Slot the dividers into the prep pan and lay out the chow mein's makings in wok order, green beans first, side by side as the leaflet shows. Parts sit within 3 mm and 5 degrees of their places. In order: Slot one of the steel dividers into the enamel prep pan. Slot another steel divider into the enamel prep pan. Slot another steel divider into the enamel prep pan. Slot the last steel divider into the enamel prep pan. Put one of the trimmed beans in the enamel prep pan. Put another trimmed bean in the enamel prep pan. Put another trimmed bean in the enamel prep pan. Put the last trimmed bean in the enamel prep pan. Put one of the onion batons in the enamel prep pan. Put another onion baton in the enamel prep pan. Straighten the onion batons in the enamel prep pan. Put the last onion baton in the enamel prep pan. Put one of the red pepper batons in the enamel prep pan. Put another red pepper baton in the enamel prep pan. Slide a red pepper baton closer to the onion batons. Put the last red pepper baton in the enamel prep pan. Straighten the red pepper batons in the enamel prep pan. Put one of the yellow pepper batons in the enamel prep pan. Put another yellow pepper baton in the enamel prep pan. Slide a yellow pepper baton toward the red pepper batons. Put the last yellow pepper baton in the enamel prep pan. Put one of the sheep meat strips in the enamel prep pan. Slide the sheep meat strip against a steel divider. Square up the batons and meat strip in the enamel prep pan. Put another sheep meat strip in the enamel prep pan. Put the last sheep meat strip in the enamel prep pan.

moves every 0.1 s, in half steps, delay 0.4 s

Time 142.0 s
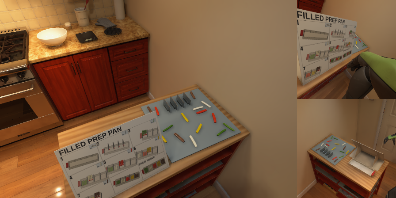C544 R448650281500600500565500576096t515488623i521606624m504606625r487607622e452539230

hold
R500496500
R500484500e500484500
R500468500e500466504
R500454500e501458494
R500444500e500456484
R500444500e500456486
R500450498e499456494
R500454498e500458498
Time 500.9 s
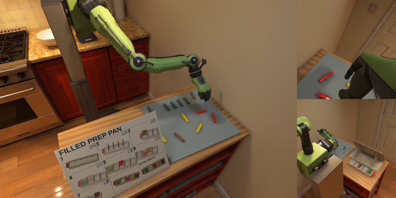C544 R579673431515599503538497407016t515525624i515568625m507544574r490540566e487623446

R500536500e500540500
R502526500e502536498
R502512500
R500502500
hold
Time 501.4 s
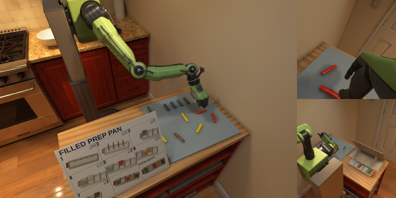C544 R579685431515599503538497407016t515525624i515568625m507544574r490540566e487635446

hold
hold
R498510500
R498522502502500498500
R496534502504500496500
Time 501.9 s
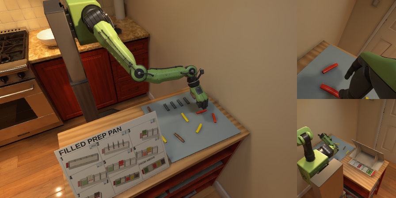C544 R579687431515599503538497407016t515525624i515568625m507544574r490540566e487637446

R496542502504500496500
R496544502504500496500
R498540502505500494500
R498530500505500494500
R498520500
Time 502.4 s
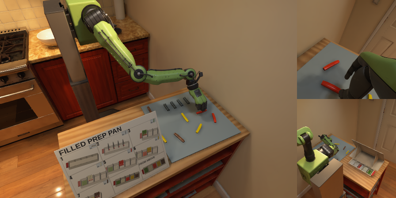C544 R578694431517598505537498407016t515525624i515568625m507544574r490540566e486639447

R498510500
hold
hold
R500502500500500498500t500505500i500497500
hold
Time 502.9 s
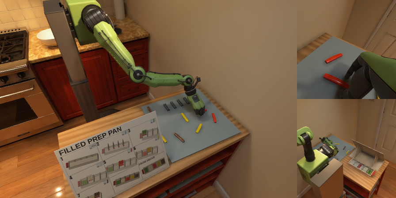C544 R578701431520598508538500407016t515525624i515568625m507544574r490540566e485641448

R500502500500500498500i500496500
Rt501505500i500496500
Ri500496500
Rt500504500i500496500
Rt500505500i500496500
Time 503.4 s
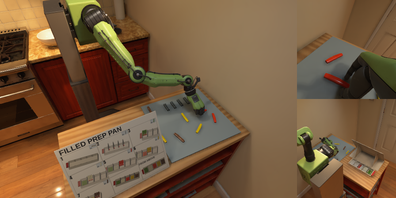C544 R578701432521597509538500407011t515528624i515565625m507544574r490540566e485641448

Rt500505500i500496500
Rt500505500i501496500
Rt500506499i501496500
Rt500506499i501496500
Rt500503499i500498499
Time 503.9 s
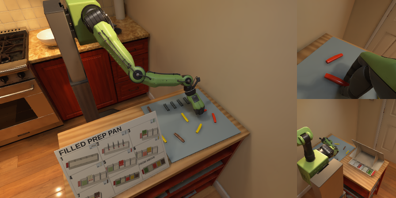C544 R578701432521597509538500407004t515533625i516560625m507544574r490540566e485641448

Rt500507498i500494498m500500498r500500498
Rt500508497i501493497m500500497r500500497
hold
Rm500500497r500500497
Rt500508498m500500497r500500497
R498496498m500500497
R498484498m500500497r500500497e498482498
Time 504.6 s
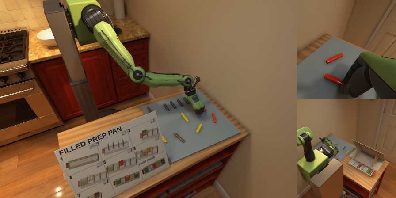C544 R578701432521597509538500407000t516536624i516557625m507544572r490540564e485641448

R500468498t500506498i500495498m500500497e500466500
R500456500t500504499i500496499r500501498e500458498
R498448500t501504499r500502500e498458496
R498446500m500500501r500501501e498456496
R500450500e498456498
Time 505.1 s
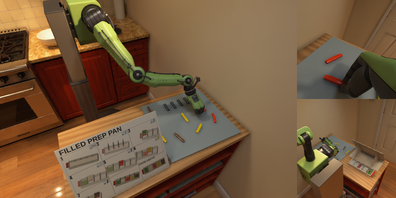C544 R578698432521597509537500407000t515536624i516557625m507544568r490540560e484637448

R500456500e500456500
R500456500e500456500
R498456500e500458500
R498454500e500458498
R500454500e500456498
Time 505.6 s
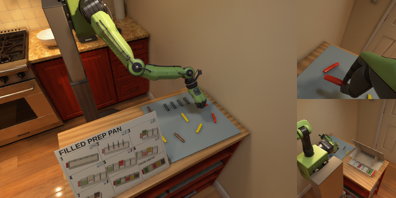C544 R578685432521597508537499407000t515536624i516557625m507544567r490541560e484625447

R500456500e500456500
R500456500e500458500
R500456500e500458500
R500458500e500458500
R498464500e500458502
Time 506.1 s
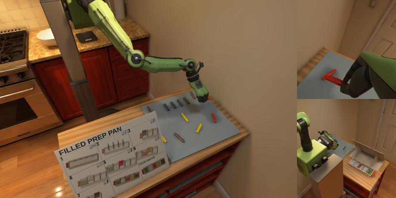C544 R578674432521597508537499407000t515536624i516557625m507544568r490541560e484615447

R498476500e500468502
R500490500
hold
hold
hold
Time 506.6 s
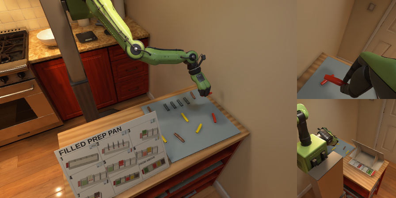C544 R578661431521597508537500407000t515536624i516557625m507544568r490541560e484601448

hold
R494500495498496500500
R487502490494492501500
R480506484490488501500
R474506477488482501500
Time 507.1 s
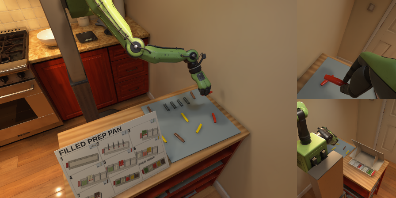C544 R578661431521597508538500407000t515536624i516557625m507544568r490541560e484601448

R467510472484478502500
R461510471484474502500
R461510473482470502500
R462510476484470502500
R462510476486470500500
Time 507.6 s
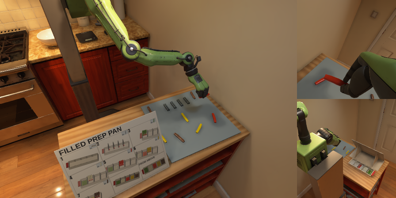C544 R572663426519598501550491414000t515536624i516557625m507544568r490541560e477602441

R462510478486468500500
R462510480488468503500
R464510482488468503500
R464512482489468505500
R462512482489468505500
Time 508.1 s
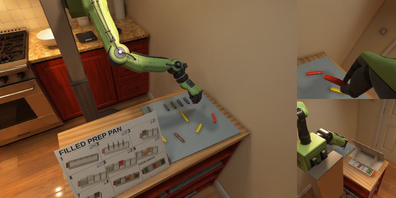C544 R561666418519598491573480434000t515536624i516557625m507544568r490541560e464600428

R460510483489468505500
R457510485491468507500
R455512485493468507500
R455512485493468507500
R453512487493468509500
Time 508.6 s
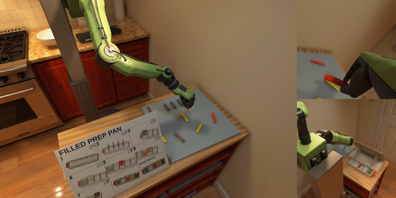C544 R551668413519597486590477462000t515536624i516557625m507544568r490541560e455592417

R451510487495468509500
R449510488497468510500
R447512488497468512500
R441512487497468512500
R439512487498468514500
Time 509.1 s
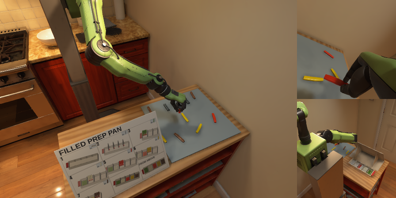C544 R539672409516598485598483493000t515536624i516557625m507544568r490541560e450582410

R433512488500468514500
R427514490502470514500
R422514491504472515500
R422514491505474513500
R430512494505480511500
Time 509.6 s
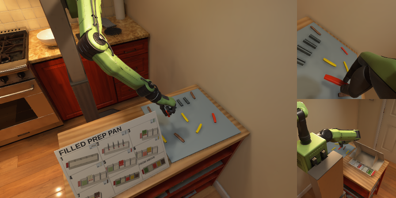C544 R522675405509599487597495523000t515536624i516557625m507544568r490541560e448573405

R442508498503486508500
R458504497501490506500
R472502499502494504500
R484500500502496502500
hold
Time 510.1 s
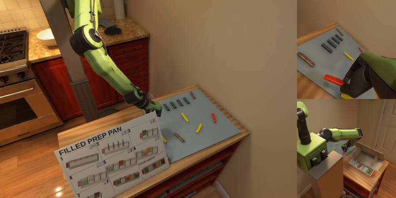C544 R503679403500600491590503544000t515536624i516557625m507544568r490541560e444569403

hold
hold
B497500500
B488500500
B475500500
B462500500
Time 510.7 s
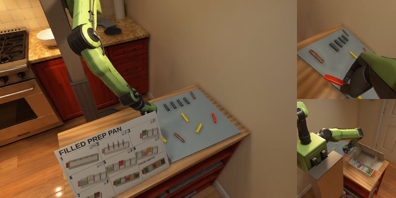C544 R499680403499600492588505547000t515536624i516557625m507544568r490541560e443569402

B451500500
B444500500
B440500500
B438500500
R502500500 B440500500
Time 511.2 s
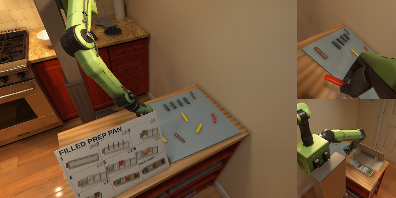C544 R488680398498600492588505547000t515536624i516557625m507544568r490541560e429568395

B446500501
B454500500
B464500500
B477500500
B490500500
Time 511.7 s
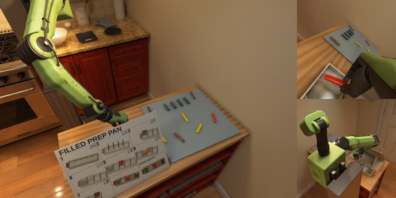C544 R458680384499600492588505547000t515536624i516557625m507544568r490541560e399569382

R506500505498500502500
R506500505
hold
hold
hold
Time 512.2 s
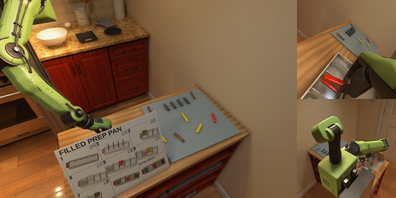C544 R445680378499600492588505547000t515536624i516557625m507544568r490541560e389569377

hold
hold
hold
hold
R496508498500502496500
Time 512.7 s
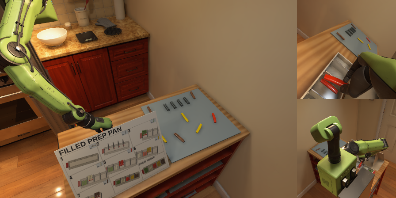C544 R445679378498600492588505547000t515536624i516557625m507544568r490541560e390568377

R492520497499504492500
R490536499495506489500
R492550501491508487500
R494552503487506487500
R498544504487502490500
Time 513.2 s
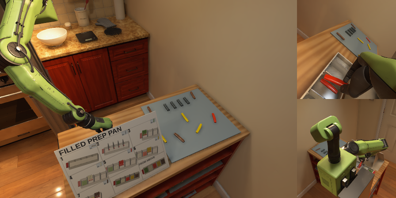C544 R445681378500600492589504546000t515536624i516557625m507544568r490541560e387571378

R500532504489500495500
R500524504492500497500
R500514502
hold
hold
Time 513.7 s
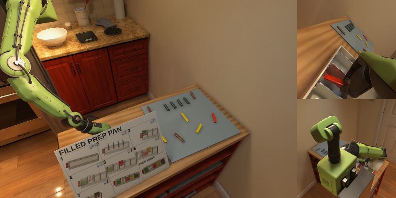C544 R444693378510598483591499542000t515536624i516557625m507544568r490541560e379586385

Rt500503499
Rt500501500i500499500
Rt500499500i500501500
Rt500498500i500502500
Rt500498500i500502500
hold
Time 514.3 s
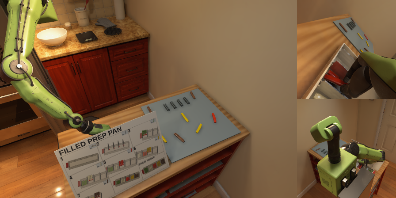C544 R444695378511597480591499542000t515535624i516557625m507544568r490541560e379588386

Rm500500502r500500502
Rr500499504
Rr500499504
Ri500501500m499500502r500499504
hold
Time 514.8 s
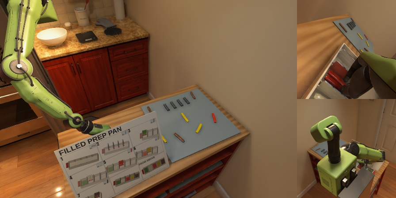C544 R444695378511597480591499542004t515533625i516560626m507544568r490541560e379588386

R500498500m500500502
R500486498502500502500m500500502
R500474496506498505500m500500502
R500460496511498507500m500500502
R502450498515498512500
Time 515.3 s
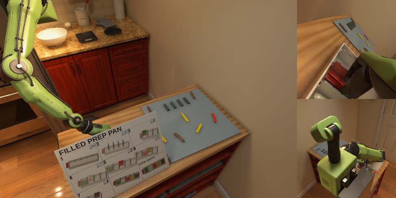C544 R444695378511597480591499542004t515533625i516561626m506544571r490540565e379588386

R498456500514506516500m500500501
R492468499510518517500
R488484497506526517500
R486496496500530514500
R487500494497532510500
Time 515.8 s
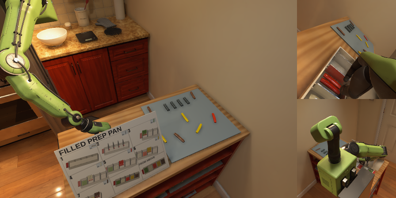C544 R444686377504599488590502543004t515533625i516561626m506544574r490540566e384575379

R487500494497534510500
R487500494497534508500
R486502496495534506500
R486502496494534503500
R486500496494534501500
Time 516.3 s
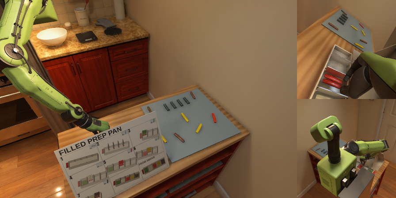C544 R440683377489599492597512521004t515533625i516561626m506544574r490540566e387569377

R486500496496534502500
R487500494496534500500
R487500494494534497500
R486500496494534497500
R486500496494534495500
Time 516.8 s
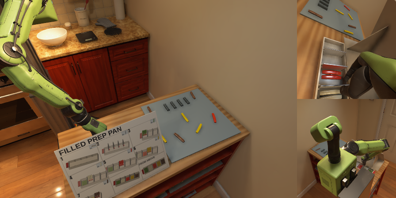C544 R436683375482598493597517484004t515533625i516561626m506544574r490540566e386568376

R484500496496534496500
R484500496497534494500
R486500496495532493500
R486500496495532493500
R486500496497534492500
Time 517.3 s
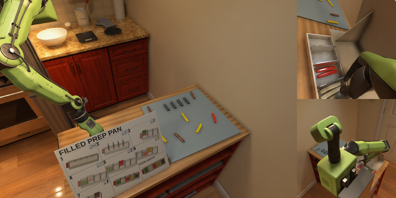C544 R432684374483598495587513453004t515533625i516561626m506544574r490540566e383569377

R486502496497534492500
R486502496495532491500
R484500496495532491500
R484500496495534491500
R486500498495534489500
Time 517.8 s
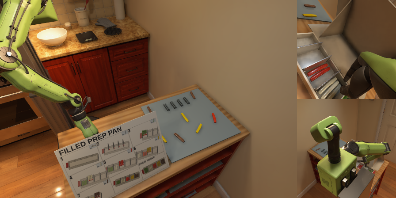C544 R429684373489599496568505427004t515533625i516561626m506544574r490540566e379573378

R486500498495532489500
R484502496495532489500
R484502496495532489500
R484500496495530489500
R486500498495528491500
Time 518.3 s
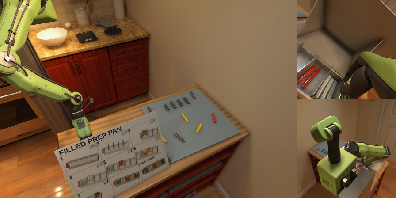C544 R425684372496600494542496409004t515533625i516561626m506544574r490540566e375578381

R488500499495524491500
R490500499497518494500
R492500499496512496500
R494500499498510498500
hold
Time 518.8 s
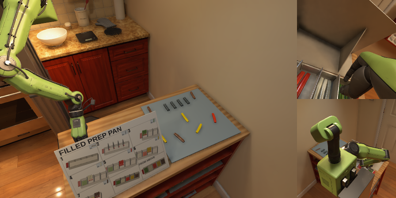C544 R421684371504599490514489402004t515533625i516561626m506544574r490540566e372583384

hold
R500500502500500500500
hold
hold
R500500500
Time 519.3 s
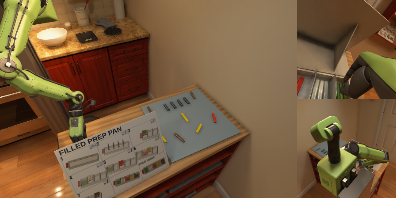C544 R420684370506599487504487401004t515533625i516561626m506544574r490540566e371584384

B496500499
B484500497
B469500494
B456500491
B448501488
B447501488
B452500491
B463500494
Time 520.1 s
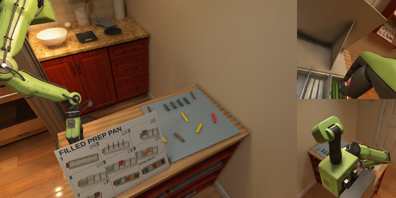C544 R411684366505599487503487401004t515533625i516561626m506544574r490540566e358584379

B477500494
B492500500
B500500511
B502500526
R504500502 B501500542
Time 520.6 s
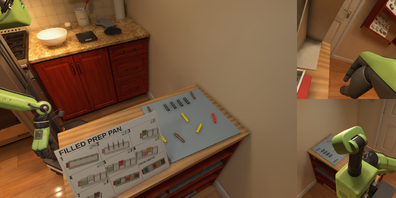C544 R382684353506599487500487401004t515533625i516561626m506544574r490540566e334584369

R502500502 B500500554
B499500562
B500500568
B500500571
B500500571
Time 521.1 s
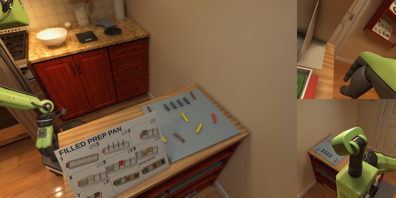C544 R394684360507599488509487401004t515533625i516561626m506544574r490540566e346584372

B500500566
B500500557
R498498500 B500500546
B500500534
R498500498 B500500519
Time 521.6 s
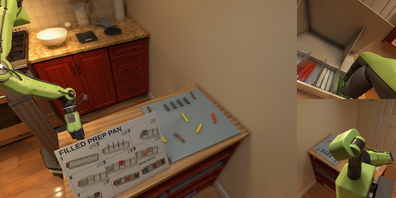C544 R421684384510599490534487407004t515533625i516561626m506544574r490540566e372584384

hold
hold
R498498498
hold
hold
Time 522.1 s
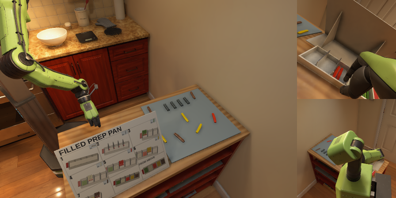C544 R432684399511599491546487412004t515533625i516561626m506544574r490540566e381584391

hold
Rt503501500i499503500m500500501
Rt524509498i499522501m499500514r500499505
Rt544528486i502553494m498522542r499505530
Rt547545470i508569479m496573547r495544553
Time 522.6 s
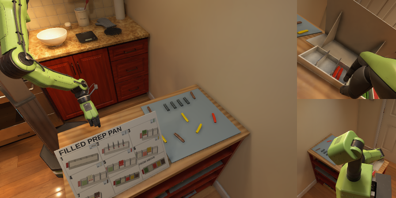C544 R431684398511599491546487412004t515533625i516561626m506544574r490540566e381584390

Rt525555458i510558472m498603516r489596532
Rt499548459i509530480m500584490r491597502
Rt489529476r499559483
Rt492510493i502503497m501510491r502519486
Rt498496506i502495505m501484511r502498502
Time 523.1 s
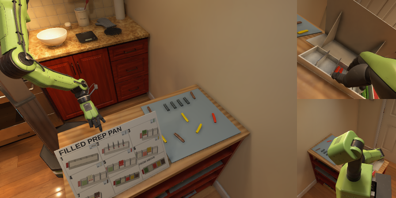C544 R431684398511599491546487412023t565565606i520621616m503586626r486559611e381584390

Rt494488514i503488511m501428516r503459519
Rt485483516i502476518m501396482r506409502
Rt475482513i502480513m501415446r507405457
Rt479489507i501488507m501460445r506441439
Rt489493503i500491504
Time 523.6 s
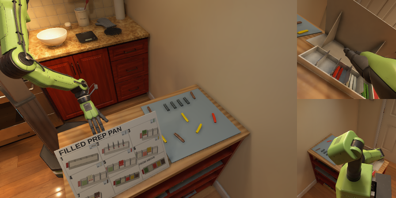C544 R431684398511599491546487412024t559599579i527638603m504639614r482638604e381584390

Rt497497500m500500493
Rt500497501m500501495r500501496
R500506498t500498500i500498501
R500516496502502502500
R500532496502502504500m500500499r500500499
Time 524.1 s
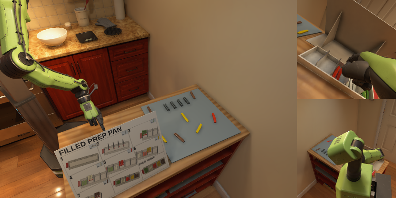C544 R431684398511599491546487412000t533580595i529613620m506539569r490537561e381584390

R501550494501504508500
R500558496501504510500
R500554498499504510500
R500544500499502508500
R500532502499502506500
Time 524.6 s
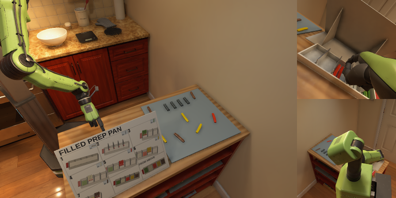C544 R431690397508599492545489411000t533578595i529610621m506540564r490538559e379590394

R500518502500500504500
R500508500
hold
hold
Ri500499500
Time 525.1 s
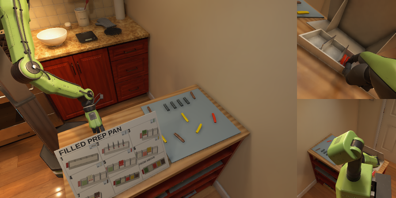C544 R431702397501600491543492410000t533578595i529610621m506540564r490538558e377600402

R498502500
R494502499i500499500
R490502499
R488502497
R488502497500500502500
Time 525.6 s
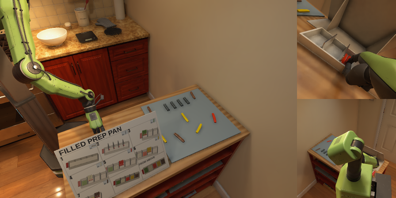C544 R431702397500600491544492410000t533578595i529610621m506540564r490538558e377600401

R490502497i499498501
R490502497
R490502497
R492502497
hold
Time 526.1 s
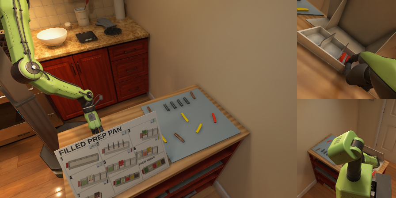C544 R429702396500600491544492411000t533578595i529610621m506540564r490538558e376599401

hold
hold
R498502502
R498500502
R498494502500500498500
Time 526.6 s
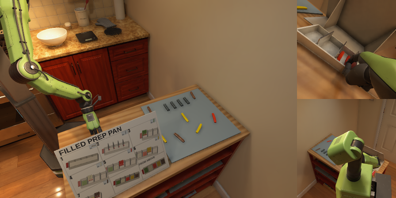C544 R427702395499600491544492410000t533578595i529610621m506540564r490538558e376599400

R498488502
R498480500500500496500i500501500
R498472500501500494500
R498466500501500494500
R498464500503498492500
R498470500503498494500
